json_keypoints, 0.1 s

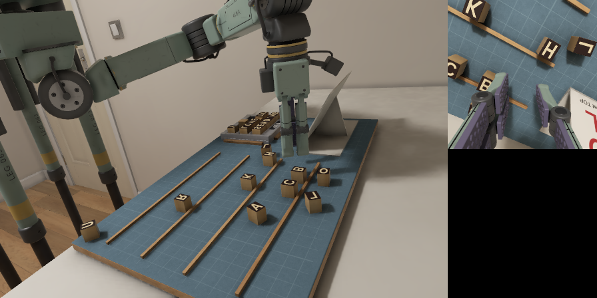R 744 -4 75, -1 0 -100, -31 95 1, 30. Base. Camera 844 -506 295, -40 83 -39, 92 36 -16
{"arm": {"points": [745.5, -4.3, 195.0, 751.9, -27.8, 74.9, 736.4, 20.0, 75.2]}, "base": [0.0, 0.0, 0.000]}

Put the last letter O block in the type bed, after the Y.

{"arm": {"points": [781.2, -36.6, 195.3, 783.3, -61.3, 75.2, 779.4, -11.2, 75.3]}}
